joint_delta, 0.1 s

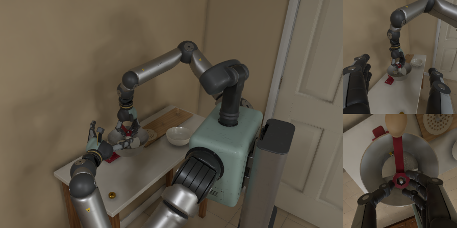R joints 128 16 -126 96 -67 31 -74, 557 -123 207, 4 -8 -100, -54 -84 5, 28, tips 0 -20 144, 23 21 146, 0 26 147, -23 10 143. L joints 19 44 18 132 -66 25 156, 450 141 378, 28 -96 -7, -94 -26 -21, 126, tips 0 76 145, 23 -74 147, 0 -74 147, -23 -74 147. Torso joints 721. Base. Camera -158 891 1010, 38 -78 -49, -89 -45 4

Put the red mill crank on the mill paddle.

R501500500501500499501486t500517494i500487496m500481495r500500500
